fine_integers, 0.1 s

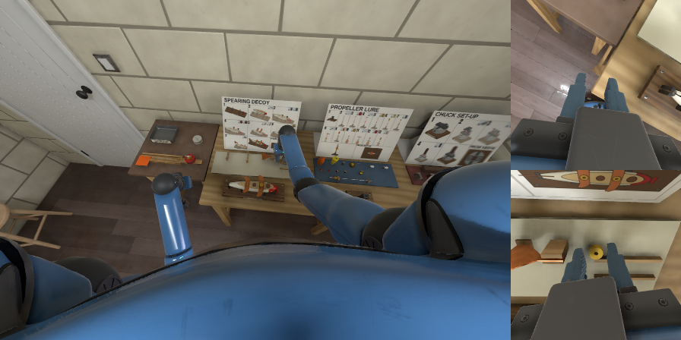R 601 -232 36, 0 0 -100, -3 -100 0, 31. L 456 254 157, 42 4 -91, 10 -99 0, 28. Camera 95 -10 863, 48 -7 -87, -15 -99 0
60087,-23234,3567,31394,-440,33,3074,45583,25394,15749,-30445,-1606,-6702,2804

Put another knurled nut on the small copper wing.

60044,-23227,3155,31395,-452,38,0,45588,25399,15746,-30446,-1606,-6702,2804
